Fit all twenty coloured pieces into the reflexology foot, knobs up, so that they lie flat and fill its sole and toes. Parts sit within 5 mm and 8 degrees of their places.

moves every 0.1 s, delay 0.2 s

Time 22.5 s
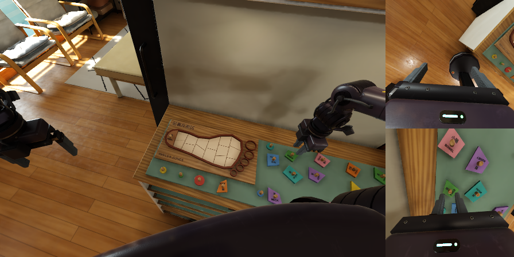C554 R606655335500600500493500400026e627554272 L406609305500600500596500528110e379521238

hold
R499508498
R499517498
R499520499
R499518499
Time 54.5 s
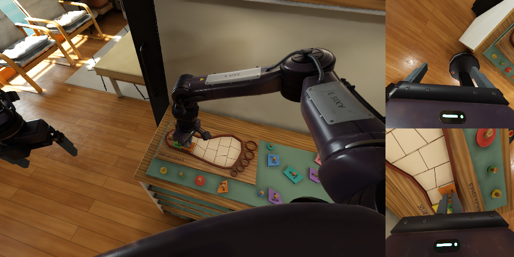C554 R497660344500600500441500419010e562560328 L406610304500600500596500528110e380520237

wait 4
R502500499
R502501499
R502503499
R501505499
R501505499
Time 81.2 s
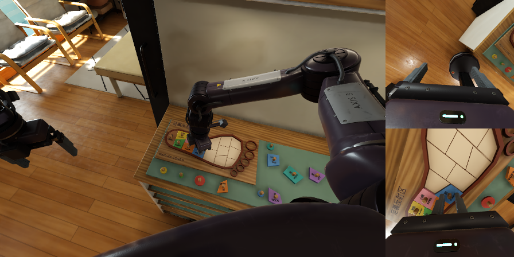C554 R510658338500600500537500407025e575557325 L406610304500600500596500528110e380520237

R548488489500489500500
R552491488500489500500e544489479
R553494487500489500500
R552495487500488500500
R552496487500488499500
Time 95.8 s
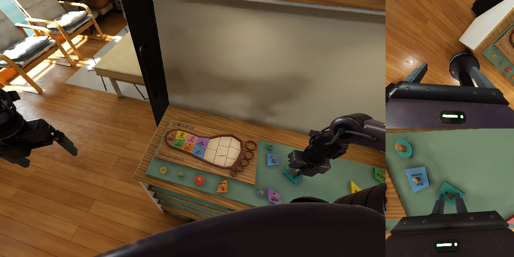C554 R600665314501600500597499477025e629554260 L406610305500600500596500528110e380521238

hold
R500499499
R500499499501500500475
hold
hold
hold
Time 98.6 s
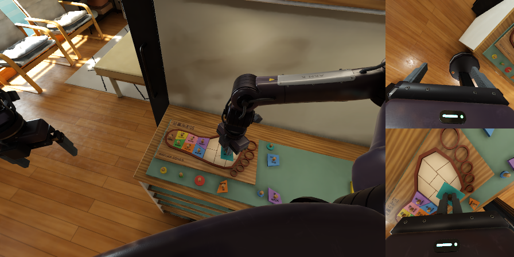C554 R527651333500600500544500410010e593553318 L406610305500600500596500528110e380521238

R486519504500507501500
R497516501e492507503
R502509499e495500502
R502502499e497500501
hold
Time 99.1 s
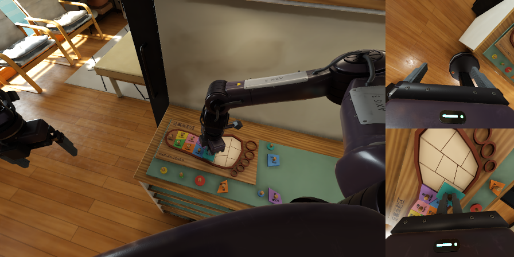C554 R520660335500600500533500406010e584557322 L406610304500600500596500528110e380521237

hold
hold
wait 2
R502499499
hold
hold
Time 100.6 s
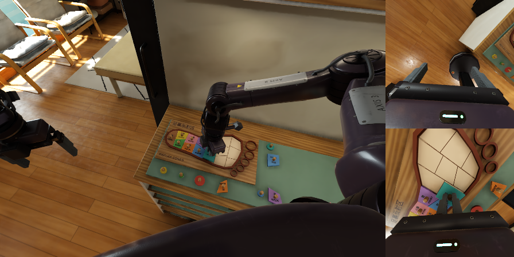C554 R520660335500600500532500405010e585557322 L406610305500600500596500528110e380521238

R500505499
R500504499
R500503499
R500502499501500500515
hold
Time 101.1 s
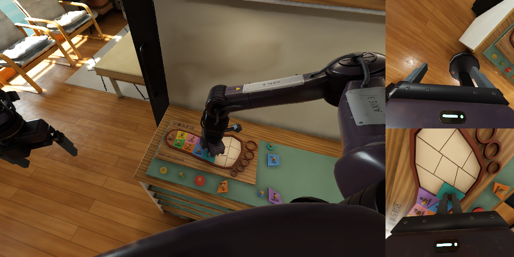C554 R520663335500600500533500405010e584559322 L406610305500600500596500528110e380521238

hold
hold
hold
hold
R501499499
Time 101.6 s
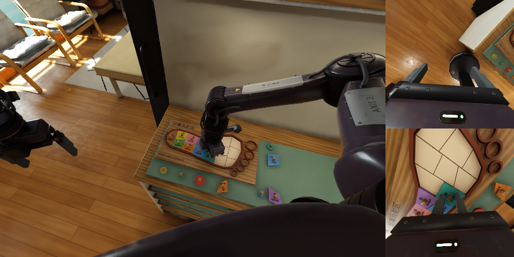C554 R520663335500600500533500405025e584559322 L406610305500600500596500528110e380521238

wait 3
R501490499
R505480498500498500500
R520480493500495500500
R537485489500492500500
R548489485500490500500
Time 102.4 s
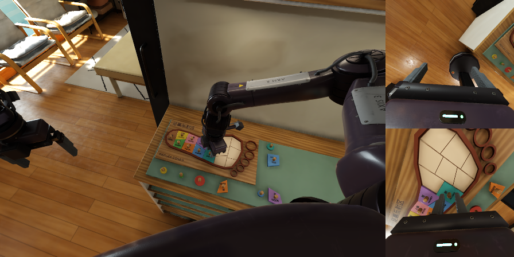C554 R524657334500600500536500407025e590556320 L406610304500600500596500528110e380521237

R552492484500490500500
R552494484499490500500
R551495485499490500500
R551496485500490500500
R551497484500490499500
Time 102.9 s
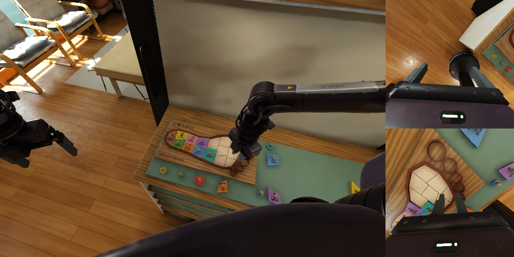C554 R554653325499600500555500416025e613553300 L406610305500600500596500528110e380521238

R551497483500490499500
R552498484500490500500
R552498484500490500500e516504444
R551498484500490499500e512504448
R550499484500490500500e506504451
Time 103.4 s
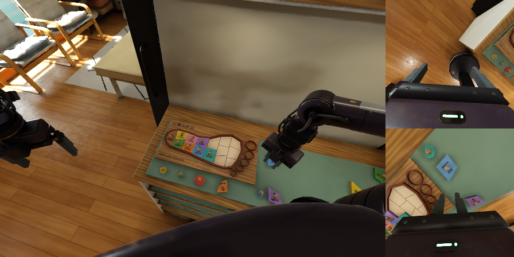C554 R580652318500600500568500427025e628554270 L406610305500600500596500528110e380521238

R551499484500490500500e503502453
R551499485500490499500e500500461
R552499484500490499500e498497466
R551500484500490500500e497496471
R551500484500490500500e497495476
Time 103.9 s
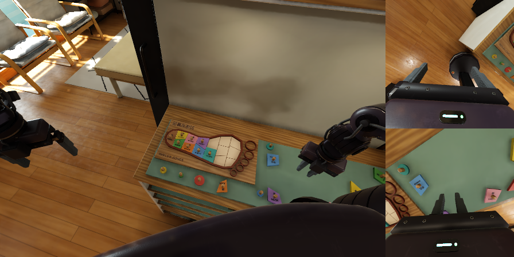C554 R608651309500600500581500441025e629554245 L405610305500600500596500528110e380521238

R551500484500490499500e496495482
R551500484500490499500e497496487
R550502485501490500500e498495492
R550503485500490500500e500495498
R545503486500490499500e501494502
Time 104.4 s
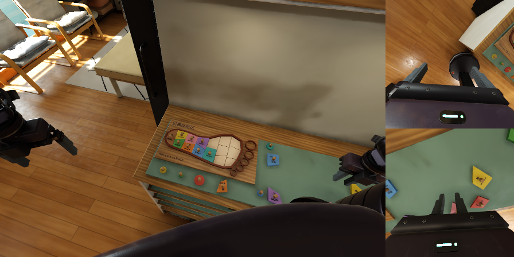C554 R636652301499600500590501457025e627552235 L405609305500600500596500528110e380520239

R538503488500490499500e501498504
R527505490500490500500e502498505
R517505494500491500500
R508502497500495499500
R502500498
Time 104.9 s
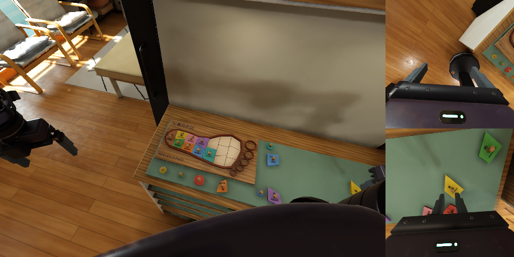C554 R655655296499600500597500476025e627550237 L405610305500600500596500528110e379521239

hold
hold
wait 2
R498499499
hold
hold
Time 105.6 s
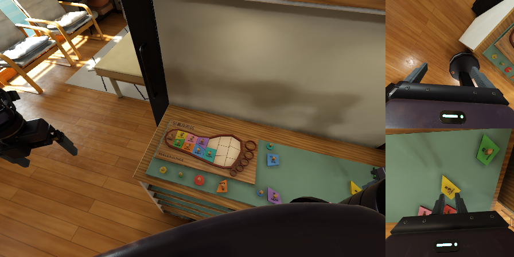C554 R655655295500600500597500476025e627550237 L405610305500600500596500528110e379521239

hold
R499509499501500500500
R498518499
R499520500
R499517500
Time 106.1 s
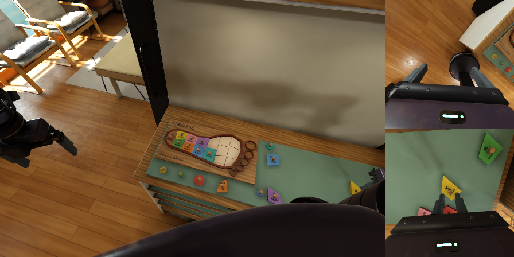C554 R655660295500600500597500476025e627551238 L405610305500600500596500528110e379521239

R499512499
R499507499
hold
R499500499
hold
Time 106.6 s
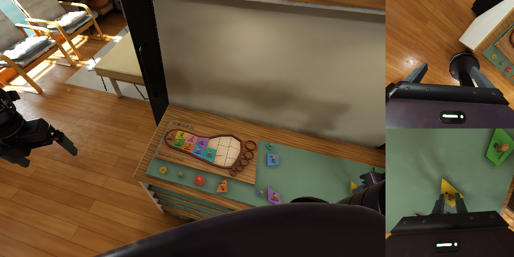C554 R655666296500600500597500476025e628552241 L405610305500600500596500528110e379521238

R500499499
R500499499500499500475
Re500503500
R499499499500500500500
hold
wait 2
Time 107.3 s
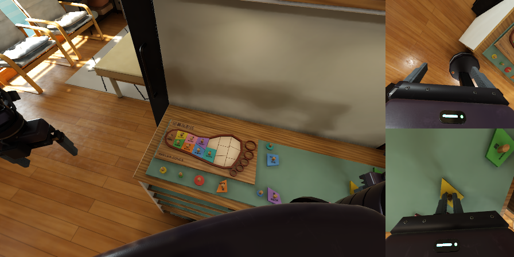C554 R655666296500600500597500477011e628553241 L405610305500600500596500528110e379521239

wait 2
R500489499
R497480500500501500500
R484477504500504500500
R471479510500506500500
R460484515500507500500e499504496
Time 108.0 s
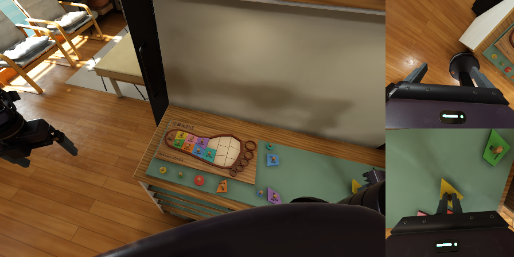C554 R650658297500600500596500473011e627551238 L405610305500600500596500528110e379521239

R454489518500508500500e502507504
R452492519500509500500e502506509
R452493519500509500500e503505515
R452494519500508501500e503505519
R451495518500508501500e503506523
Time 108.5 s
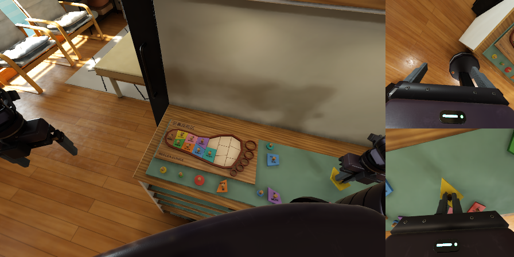C554 R625652308501600500591499458011e628552240 L405609305500600500596500528110e380520238

R451495518500509500500
R452496519500509500500
R451496519500509500500
R451497519500509500500
R452497518500508501500
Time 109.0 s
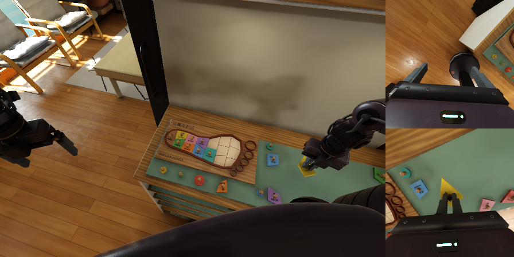C554 R601651318501600500583499445011e629554256 L405610305500600500596500528110e380521238

R452497518500508501500
R451497519501509500500
R451498519501509500500
R452498519500509500500
R452499518500509500500e474495551
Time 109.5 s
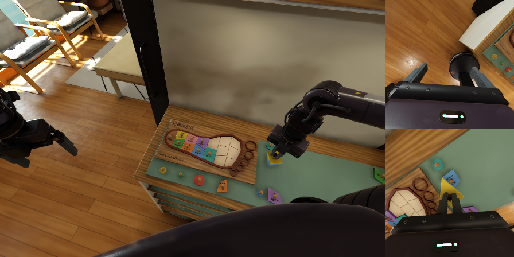C554 R572650330500600500572500431011e624553282 L406610305500600500596500528110e380521238

R452499518500508501500e470495549
R452499519500508501500e466496545
R452500519500509500500
R452501518500509500500
R452503518501508500500
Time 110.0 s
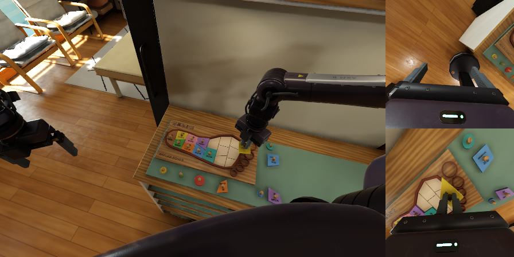C554 R548650340500600499561499421011e607551307 L406610305500600500596500528110e380521238

R454505518501508500500
R462511515500508501500
R473516510500506501500
R487517504501503500500e480508509
R498515501501501500500e490506504
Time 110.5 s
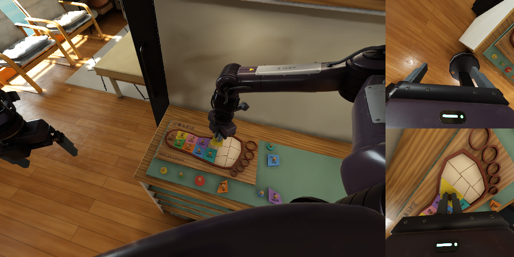C554 R526656349500600499549499413011e587555321 L406610304500600500596500528110e380521237

R502509499e497504501
Re498501501
hold
hold
hold
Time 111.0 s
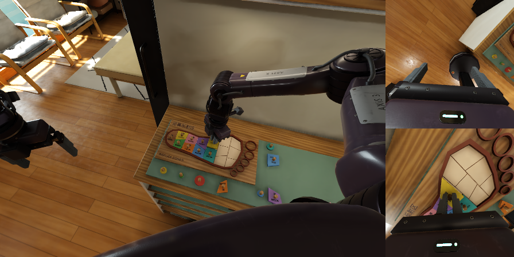C554 R525660349500600500548500412011e585556322 L406610305500600500596500528110e380521237

hold
hold
R502499500
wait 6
R501501498
R500502498500501500500
R500504499
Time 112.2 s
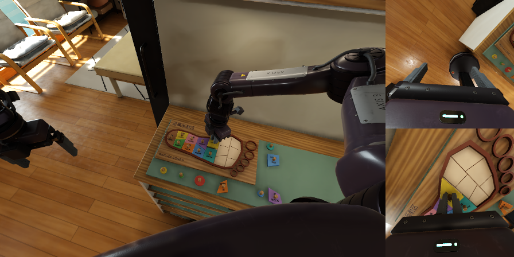C554 R525660349500600500548500412011e585556322 L406610305500600500596500528110e380521237

R500504499
R500504499
R500504499
R500503499
R500502499500500500515
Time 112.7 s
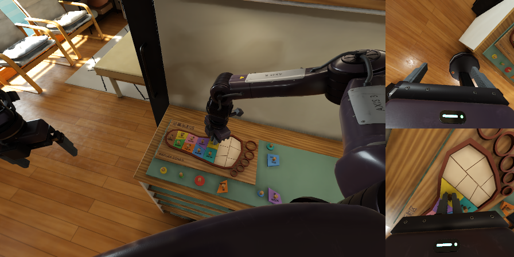C554 R525663349500600500547500412011e584558322 L406610305500600500596500528110e380521237

hold
hold
hold
hold
hold
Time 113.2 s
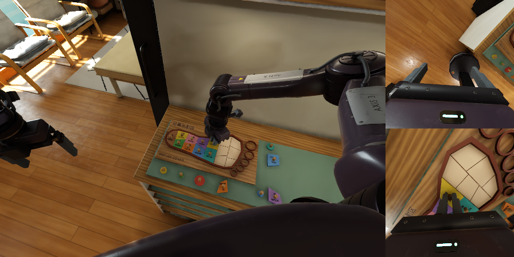C554 R525663349500600500547500412019e584558322 L406610305500600500596500528110e380521238

hold
hold
R502489499
R505480499500499500500
R520480495500497501500
R538486490500496500500
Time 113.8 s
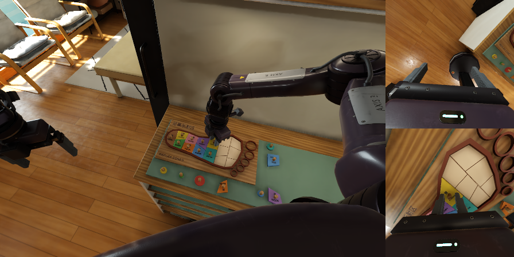C554 R526659349500600500548500412026e586556322 L406610304500600500596500528110e380521237

R549490488500495500500
R553493487500495500500
R553494487500495500500
R552495487500495500500
R552496487500496500500
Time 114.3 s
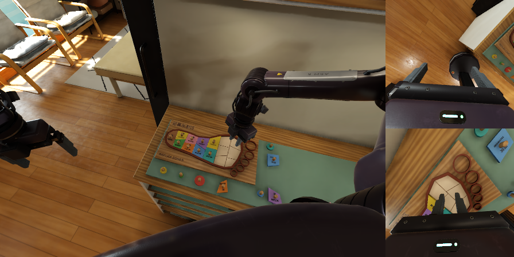C554 R551654343500600500555500417026e607553307 L406610305500600500596500528110e380521238

R552497487500496500500
R552497487500495500500
R552497487500495499500
R552497487500495499500
R551498486500495500500
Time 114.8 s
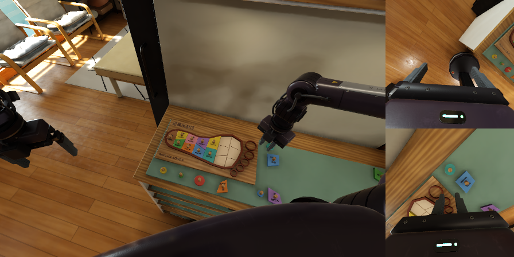C554 R580652337500600500563500422026e623553284 L406610305500600500596500528110e380521238

R551498486500495500500e510503465
R552498487500496499500e507505468
R552498488500496500500e505506471
R552499487500495500500
R551499486500495499500
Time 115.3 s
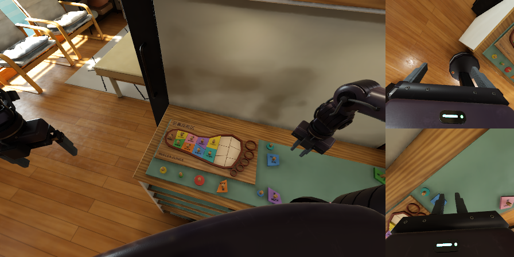C554 R609651330500600500569500428026e628555264 L406610305500600500596500528110e380521238

R552499487500495499500
R552499488500495500500
R551499487500495500500
R551499487500495499500e499501494
R551500486500495499500
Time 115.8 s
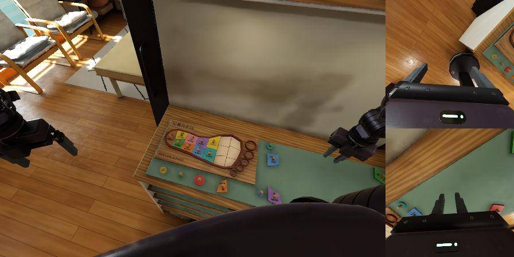C554 R638651323499600500576500435026e629554256 L405610305500600500596500528110e379521238

R551500486500496500500
R551501487500496500500
R552502488501495499500
R550502487500495499500
R545503488500495499500
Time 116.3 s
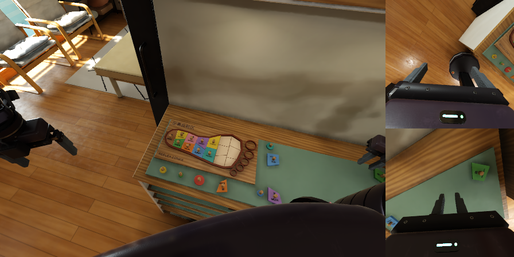C554 R667652316499600500581501442026e629553260 L405609305500600500596500528110e379520238

R539504490500495499500
R529504492500495499500
R518503495501496499500
R508502497
R502500498500499500500
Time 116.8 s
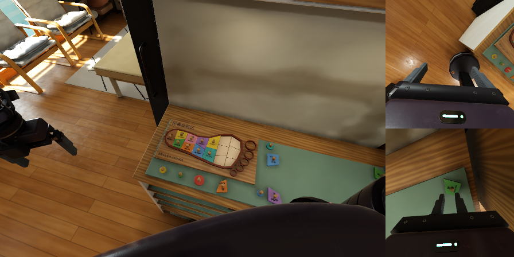C554 R685655312500600500587500450026e626554273 L405609305500600500596500528110e379520238

hold
hold
hold
hold
R498498498
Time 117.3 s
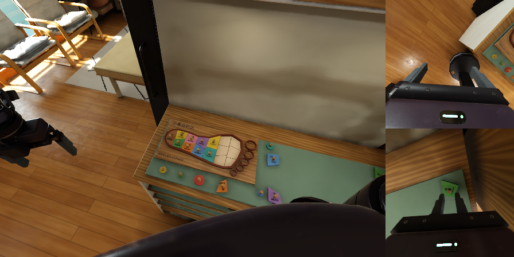C554 R686655312500600500587500451026e626554275 L405609305500600500596500528110e379520238

hold
R498498498
hold
hold
hold
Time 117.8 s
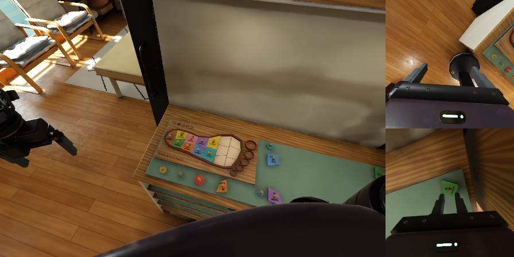C554 R686655311500600500587500451026e626554274 L405609305500600500596500528110e379520238

R499508499
R499517499500500499500
R499519500
R500517499
R499513498
R499507498
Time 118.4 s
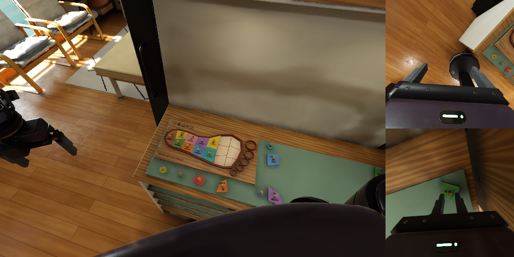C554 R686663312500600500587500451026e625555277 L405609305500600500596500528110e379520238

R499502499
hold
hold
R499499499501500500474
hold
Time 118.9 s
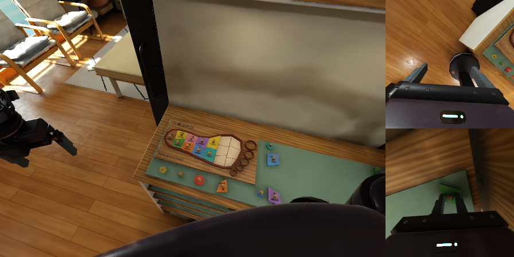C554 R686665311500600500587499451026e625556278 L405609305500600500596500528110e379520238

hold
R499498499
hold
hold
hold
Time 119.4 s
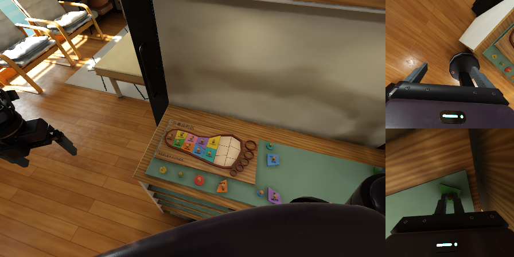C554 R686665311500600500587500451011e625556277 L405609305500600500596500528110e379520238

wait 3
R500489499
R497479499500501500500
R482477500500505500500
R465480502499507501500
R453484503499508501500
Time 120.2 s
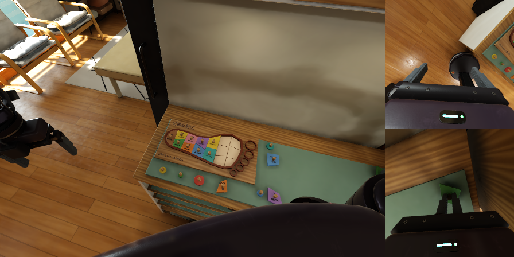C554 R683659312501600501585500448010e627553271 L405609305500600500596500528110e379520238

R448488504500509500500
R446491505500510500500
R446493505500510501500
R446495506500509501500
R446495505500509501500
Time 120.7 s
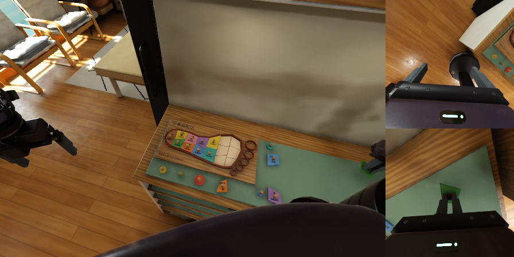C554 R655653315501600500575500434010e629551254 L405609305500600500596500528110e379520238

R447495505500510500500
R447496504500510500500
R446496505500510501500e500504505
R446497505500509501500e500506508
R447497505500509500500
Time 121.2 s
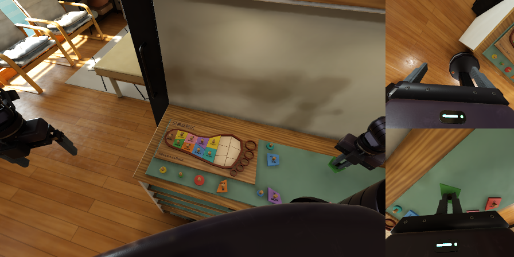C554 R626651318500600500561500421010e629551251 L405609305500600500596500528110e380520238

R447497505500510500500
R446498504500510501500
R446498504500509501500
R447498505500509500500
R447498505500510500500
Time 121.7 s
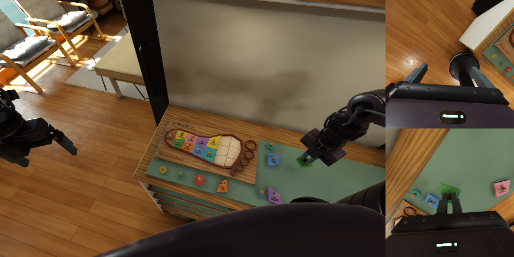C554 R599650321500600500548500412010e629552262 L406609305500600500596500528110e380520238

R446499505500510500500
R447499505500510500500
R447499504500510501500
R447500504500510501500e476498550
R447501505500509500500e471496552
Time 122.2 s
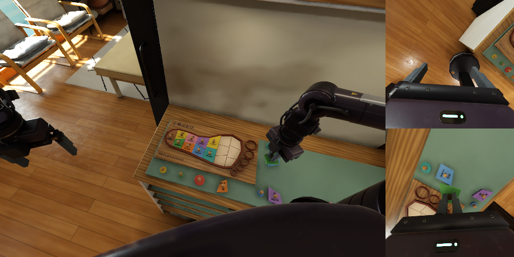C554 R570649325501600500531500405010e623553285 L406609305500600500596500528110e380520238

R447501506501509500500e464497550
R447503504500510500500
R449504505500510500500
R458510503500509501500
R469516502500507501500
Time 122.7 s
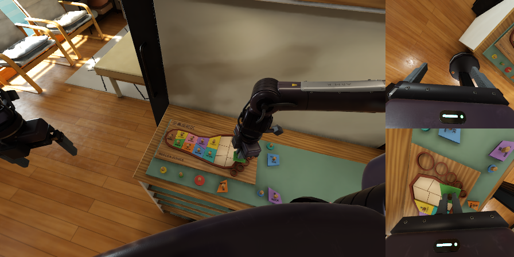C554 R541651328501600500513500401010e603553311 L406609305500600500596500528110e380520238

R484517501501504501500
R496515500
R501509499
R501503499500500500500
R501500499
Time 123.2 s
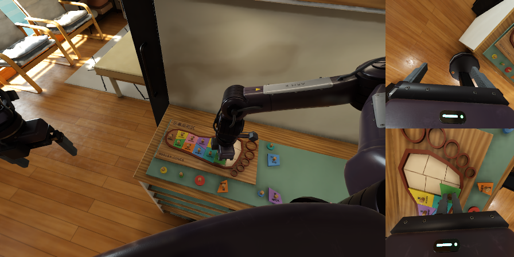C554 R530659329500600500504500400010e595558316 L406609305500600500596500528110e380520237

hold
hold
hold
R502499500
hold
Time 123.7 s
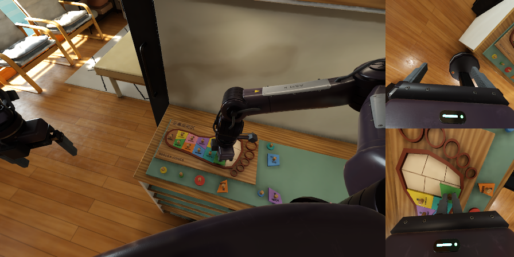C554 R530659329500600500504500400010e595558316 L406609305500600500596500528110e380520238

hold
R501500499
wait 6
R501501499
R501503499
R500505499
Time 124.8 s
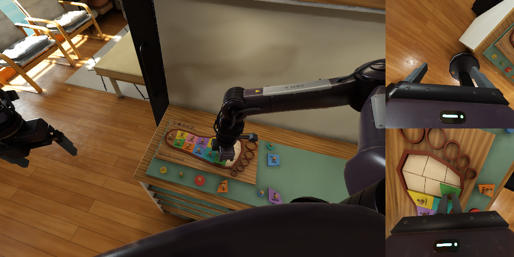C554 R530660329500600500504500400010e595558316 L406609305500600500596500528110e380520238

R500505499
R500504499
R500503498
R500503498500500500515
hold
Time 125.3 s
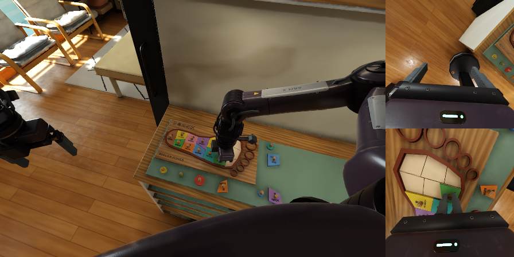C554 R530662329500600500504500400010e595559317 L406609305500600500596500528110e380520237

hold
hold
hold
hold
hold
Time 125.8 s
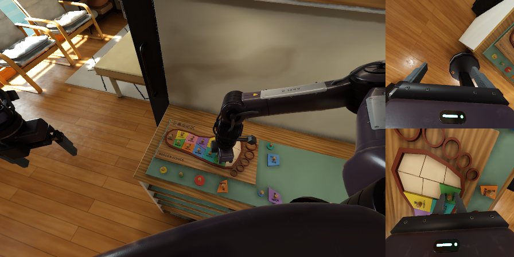C554 R530663329500600500504500400025e594559317 L406609305500600500596500528110e380520238

hold
R501489499
R504480498
R519479491e519488488
R535484483500501500500e532487477
R544489478e540493466
